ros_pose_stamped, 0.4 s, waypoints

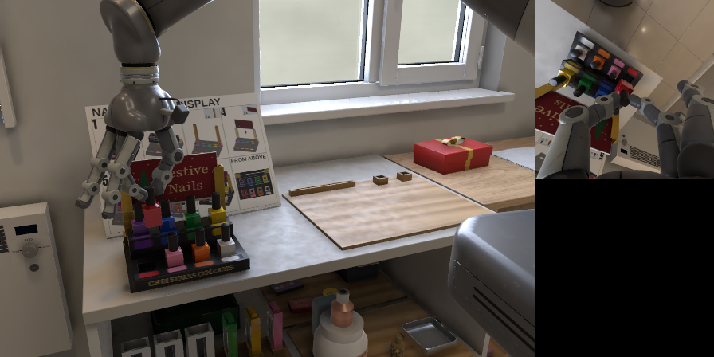R 526 498 980, -2 2 -100, -61 79 3, 10, tips 0 -18 175, 30 95 176, 0 15 178, -30 103 173. Camera -232 450 1260, 92 -20 -34, -21 -98 -1
pose: {position: {x: 0.5265, y: 0.4978, z: 0.9798}, orientation: {x: 0.323, y: -0.946, z: -0.015, w: 0.007}}
gripper: {position: 0.0099}
thumb: {thumb_x: 0.0000, thumb_y: -0.0184, thumb_z: 0.1749}
index: {index_x: 0.0303, index_y: 0.0946, index_z: 0.1761}
middle: {middle_x: 0.0000, middle_y: 0.0147, middle_z: 0.1776}
ring: {ring_x: -0.0303, ring_y: 0.1032, ring_z: 0.1733}

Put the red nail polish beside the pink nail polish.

pose: {position: {x: 0.5223, y: 0.5167, z: 0.9148}, orientation: {x: 0.324, y: -0.946, z: -0.018, w: 0.004}}
gripper: {position: 0.0000}
thumb: {thumb_x: 0.0000, thumb_y: 0.0078, thumb_z: 0.1623}
index: {index_x: 0.0303, index_y: 0.0945, index_z: 0.1762}
middle: {middle_x: 0.0000, middle_y: -0.0262, middle_z: 0.1538}
ring: {ring_x: -0.0303, ring_y: 0.1083, ring_z: 0.1698}
